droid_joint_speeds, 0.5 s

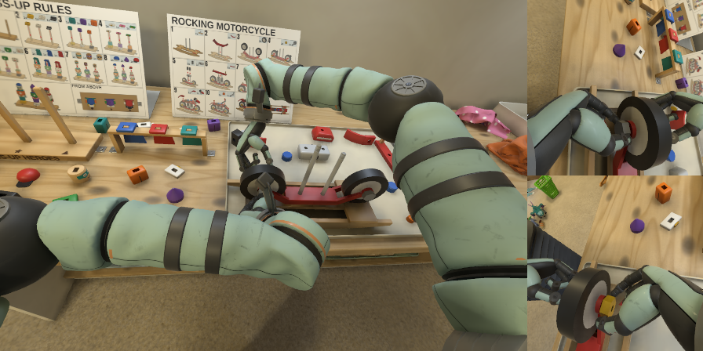R joints 111 52 -104 61 -80 119 124, 536 -212 95, -84 -21 -50, 24 68 -69, 23, tips 13 14 105, 13 63 105, 6 36 59. L joints 104 6 -79 100 78 -122 -90, 473 -191 95, 72 -64 -27, -25 -61 75, 9, tips 14 -24 104, 13 -54 105, 6 -37 52. Torso joints 117. Base. Head -25 31. Camera 236 -39 456, 58 -36 -73, -40 -91 13

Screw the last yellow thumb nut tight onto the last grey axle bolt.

[-0.57, 0.50, 0.61, 0.31, 0.90, -0.64, -0.67, 0.72, 0.001, 0.002, 0.000, -0.002, 0.001, 0.000, -0.002, 0.001, 0.004, -0.42, 0.28, 0.19, 0.32, -0.75, 0.86, 0.06, 1.00, 0.000, 0.000, 0.000, 0.000, 0.000, 0.000, 0.000, 0.000, 0.000, 0.000, 0.000, 0.000, 0.000, 0.00, 0.00]
